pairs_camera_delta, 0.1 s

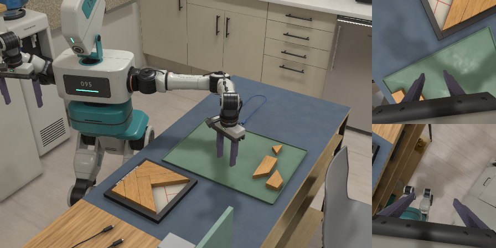R -645 -86 1706, 1 83 55, -98 -10 17, 128. L 156 134 1662, 0 83 56, -64 -43 64, 59. Base. Camera 1120, -1 -83 -55

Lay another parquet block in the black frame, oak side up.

R: position x=+0 y=+0 z=+0 rotation rx=+0.0 ry=+0.0 rz=+0.0 | L: position x=+62 y=-5 z=+10 rotation rx=-0.1 ry=-6.4 rz=-4.9 | base forward=+0 left=+0 turn_left=+0.0
